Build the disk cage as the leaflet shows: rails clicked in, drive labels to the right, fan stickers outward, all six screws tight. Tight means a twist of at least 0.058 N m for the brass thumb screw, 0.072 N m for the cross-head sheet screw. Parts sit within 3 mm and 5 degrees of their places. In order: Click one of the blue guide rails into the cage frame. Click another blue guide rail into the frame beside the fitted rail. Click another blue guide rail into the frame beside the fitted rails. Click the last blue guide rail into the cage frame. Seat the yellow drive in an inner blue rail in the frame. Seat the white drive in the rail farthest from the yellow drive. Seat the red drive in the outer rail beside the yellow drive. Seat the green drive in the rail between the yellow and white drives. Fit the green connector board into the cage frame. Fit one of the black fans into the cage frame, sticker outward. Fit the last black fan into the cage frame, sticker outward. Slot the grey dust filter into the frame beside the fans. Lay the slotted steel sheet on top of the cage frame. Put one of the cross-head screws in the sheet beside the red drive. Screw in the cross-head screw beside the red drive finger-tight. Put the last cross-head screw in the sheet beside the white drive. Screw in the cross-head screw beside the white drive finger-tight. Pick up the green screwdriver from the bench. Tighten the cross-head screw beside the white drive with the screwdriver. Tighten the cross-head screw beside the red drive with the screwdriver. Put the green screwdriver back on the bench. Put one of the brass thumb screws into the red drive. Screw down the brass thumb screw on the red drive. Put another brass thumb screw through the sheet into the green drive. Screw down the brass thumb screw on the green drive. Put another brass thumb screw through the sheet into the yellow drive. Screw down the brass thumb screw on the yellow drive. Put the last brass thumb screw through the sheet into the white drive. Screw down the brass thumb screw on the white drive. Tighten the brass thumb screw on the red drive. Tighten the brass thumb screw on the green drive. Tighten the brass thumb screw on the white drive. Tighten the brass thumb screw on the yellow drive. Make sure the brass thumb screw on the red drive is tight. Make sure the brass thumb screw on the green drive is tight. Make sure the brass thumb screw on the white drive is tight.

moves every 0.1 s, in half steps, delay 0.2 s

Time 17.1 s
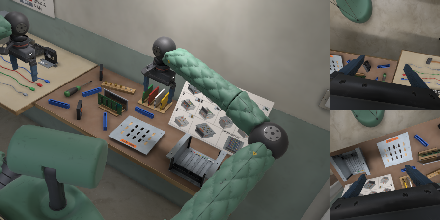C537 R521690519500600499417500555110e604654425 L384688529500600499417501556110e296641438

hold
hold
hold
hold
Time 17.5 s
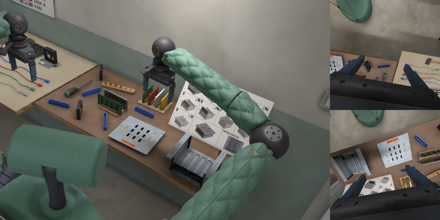C537 R521688517500600500417500555110e605654424 L384686527500600500417500556110e296641436

hold
hold
L503490493500504500500
L511474494500514500500e512486514
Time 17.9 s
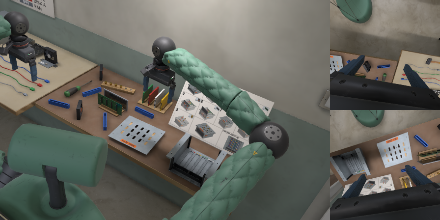C537 R521689517500600500417500555110e605654425 L384687528500600500417500556110e296641437

L521456495500528500500e524466513
L531440493502538500500e530456512
L537436492502542500500e533454515
L537440490500540500500e533458517
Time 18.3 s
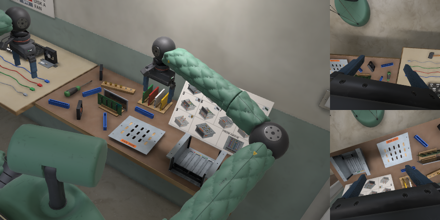C537 R521689517500600500417500555110e605654424 L388679527500600500429500571110e300635437

L529458492500530500500e527470516
L517476493500516500500e516484514
Le506496513
hold
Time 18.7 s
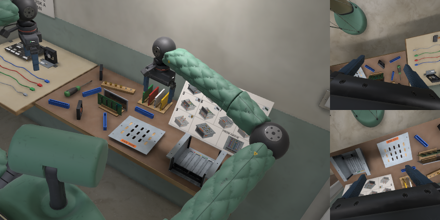C537 R521689517500600500417500555110e604654425 L394670526499600500447500585110e305628437

hold
hold
hold
hold
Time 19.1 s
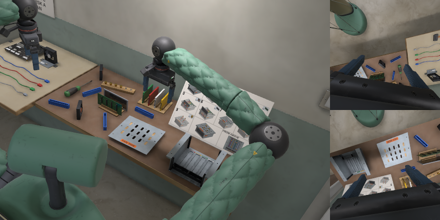C537 R521689517500600500417500555110e605654425 L394669526500600500447500585110e305628437

L501494494
hold
L501494494
hold
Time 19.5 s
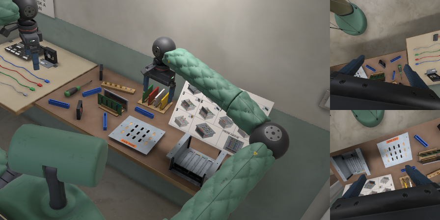C537 R521689517500600500417500555110e605654425 L395669526500600500447500585110e305628437

hold
hold
R498480472 L515520522500498500460
R494460444 L532544550500498500460
R491444425 L543562570500498500460e536494588
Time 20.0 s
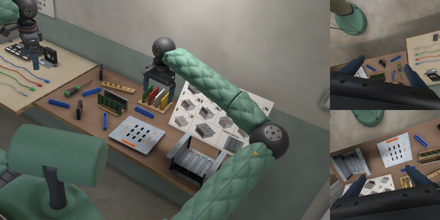C537 R520687515500600500417500556110e605653423 L396671528500600500446500584110e306627439

R489438413 L548572580502496500460e545494596
R488430405 L551576583502496500466e550500604
R487428401 L552578587502496498500e556502605
R487430403 L551574585502494498500
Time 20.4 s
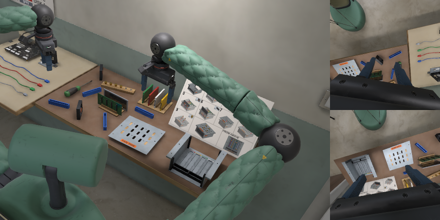C537 R518674497500600500417500555110e609646414 L406687545499600499444500583036e314626458

R488434407e508466458 L551572581
R488432407e506464457 L551574583502496500500
R488432407e504468459 L549574584502496500500
R488436409e502470461 L549570582502496500500
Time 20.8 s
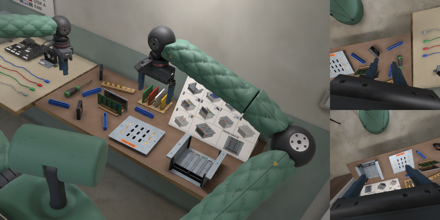C537 R515660477500600501417500555110e611637402 L417704565500600499441501581036e328626478

R486432405e502468457 L551574583502496500500
R488434409e495448438 L551574585504496499500
R489440417e490444433 L551574585504496497500
R490452435e493466456 L551572583502496498500
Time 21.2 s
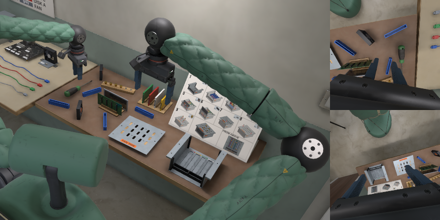C537 R513646458500600500417500555110e612627389 L428721584499600499439500579036e344629496

R493470456e497488482 L549572582502496500500
R499484478 L540556565502496500500
L526534541
L513512520
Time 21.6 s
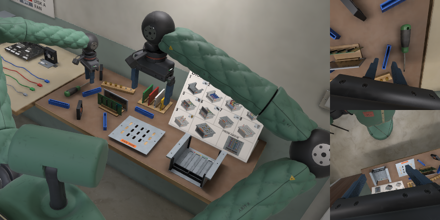C537 R511639448500600500417500555110e611622381 L438736601500600499437500577036e361635511

L504498501
hold
hold
hold
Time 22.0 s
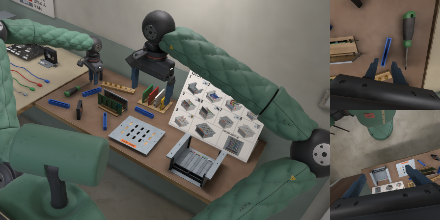C537 R511639447500600500417500555110e611621381 L440738603500600500437500577036e363636513

hold
hold
L500496498
R499496492 L498494498
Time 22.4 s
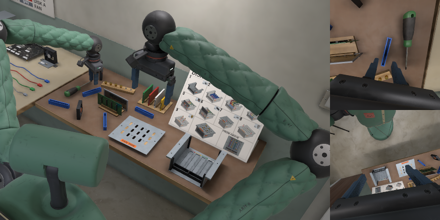C537 R511639448500600500417500556110e611622381 L440739604500600500437500577036e363636513

R501496492
R501496494
hold
hold
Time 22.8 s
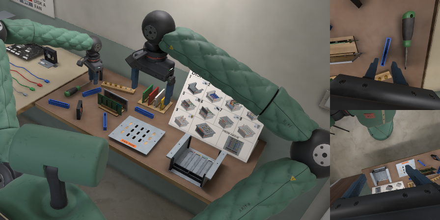C537 R511638447500600500417500555110e611621381 L440738604500600500437500577036e363636513

L495520493
L492542489
L492552489e513520518
L495546491
L497540492
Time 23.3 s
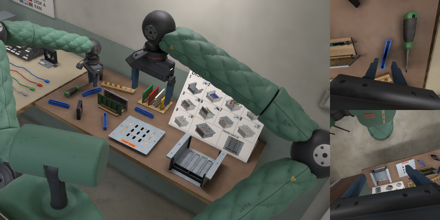C537 R511638447500600500417500555110e611621381 L439745603500600500436500577036e363639514

L497534496
L500518498
hold
hold
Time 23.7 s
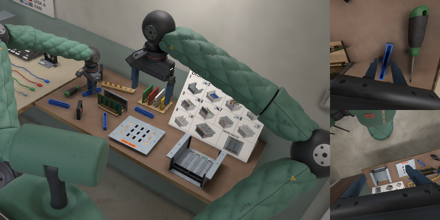C537 R511639447500600500417500555110e611621381 L438754602500600500436500577036e363641516

hold
L501496496500500500464
hold
L500496498
hold
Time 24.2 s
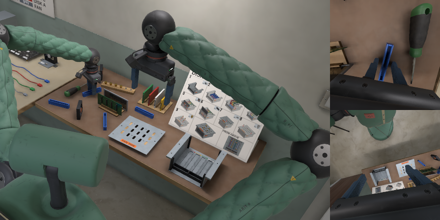C537 R511638447500600500417500555110e611621381 L438755602500600500436500577036e363641516

hold
hold
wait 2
L499460494
L498424484
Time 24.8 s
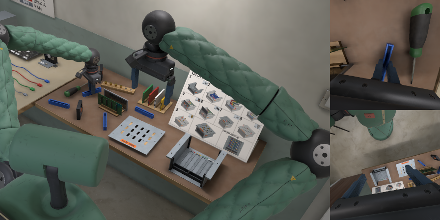C537 R511638447500600500417500555110e611621381 L438755602500600500437500577013e363641516

L492410449e479462465
L485418411
L481424390
L478438382e444468440
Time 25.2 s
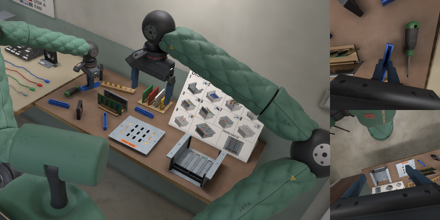C537 R511639447500600500417500555110e611621380 L436738592501600501436500577013e355633506

L478444382e448470439
L480444384e448474437
L481446386e450480439
L482450394e457484442
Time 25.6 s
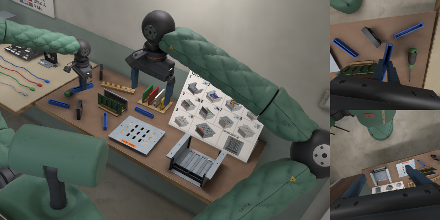C537 R511638447500600500417500556110e611622381 L432725567501600501437500577013e340626490

L486464421
L491476451
L497488478
hold
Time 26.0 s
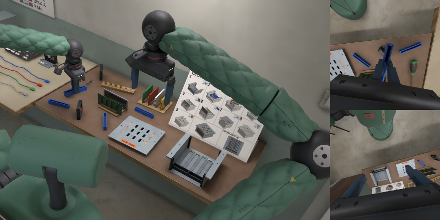C537 R511638447500600500417500556110e611622381 L428718549500600501437500577013e331623478

L501498496
hold
hold
L499496496
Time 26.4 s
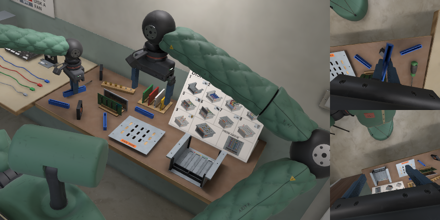C537 R511639448500600500417500555110e611622381 L428718549500600500436500577013e331623477

hold
L501498496
hold
hold
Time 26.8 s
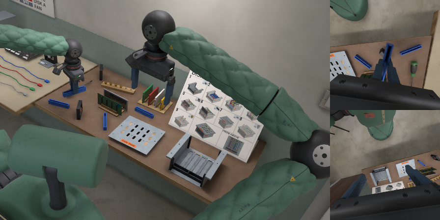C537 R511638447500600500417500555110e611622381 L428718549500600500436500577013e331623477

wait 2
L498496498
hold
L495494497500498500500
L491494497500496500500
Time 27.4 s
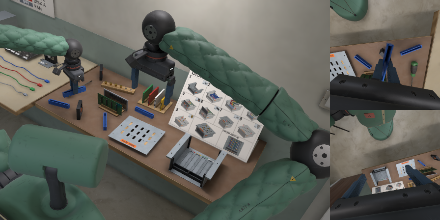C537 R511638447500600500417500555110e611622381 L428718549500600500437500577013e330623477

L489492496502496500500
L489492496502496502500
L487492496500496502500
L485492496500494500500
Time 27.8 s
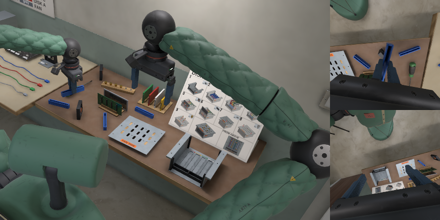C537 R511638447500600500417500555110e611622381 L426717548500600501434500575013e329623475

L483492496500494500500
L479492497500494500500e488512502
L479492497500492500500e486516502
L477492495500492500500e488512500
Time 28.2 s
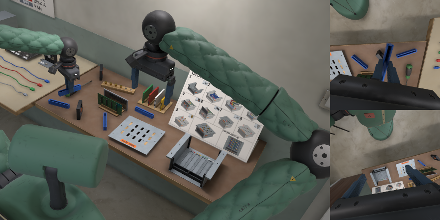C537 R511638447500600500417500555110e611622381 L422716548500600500431500572013e326624473

L475492494500492502500e488510498
L475492494500490502500e486514498
L473494494500490500500e483518496
L473494492500490500500e481518495
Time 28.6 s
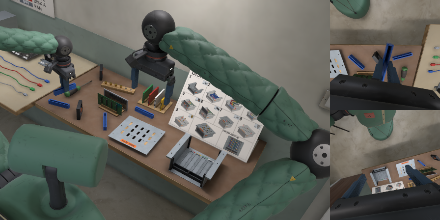C537 R511639447500600500417500555110e611622381 L416715548500600500426500567013e321627470

L473496492500488500500e479522495
L473498492500488500500e477526497
L472498490500488502500e476532500
L474500490500488502500e472538502
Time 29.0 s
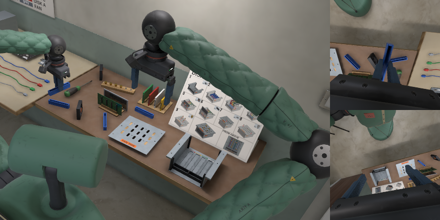C537 R511639447500600500417500555110e611622381 L410715547500600500421500561013e315632467

L478502489500488500500e471546506
L480504489500490500500e469556511
L486506488500490500500e470564517
L490506489500492502500e473568520
